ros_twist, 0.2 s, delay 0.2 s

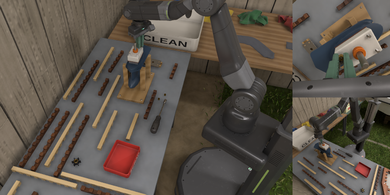R 635 22 266, 0 0 -100, 11 99 0, 9. Base. Camera -104 866 1115, 43 -52 -74, -77 -64 0

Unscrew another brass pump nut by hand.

twist: {linear: {x: 0.000, y: 0.000, z: 0.000}, angular: {x: 0.00, y: 0.00, z: 0.00}}
gripper: {position: 0.024}
cmd_vel: {linear: {x: 0.000, y: 0.000}, angular: {z: 0.00}}
